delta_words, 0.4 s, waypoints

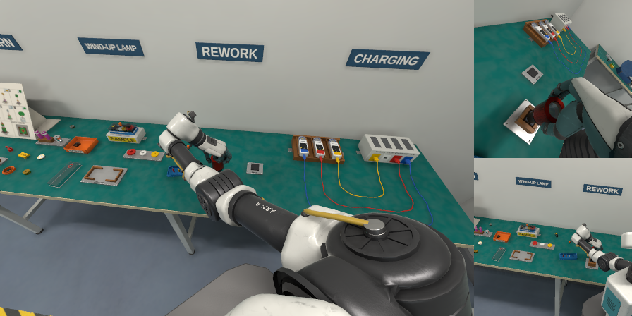R -80 602 537, 0 100 0, 100 0 5, 45, tips 14 14 124, 24 74 126, 5 74 126, -10 43 56, -22 41 51. Base. Head -34 47. Camera 758, 0 74 67, 100 0 0

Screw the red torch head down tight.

R right 0 cw 4 open 19t501493500i500511500m500511500r500499503l500498505 B500500500
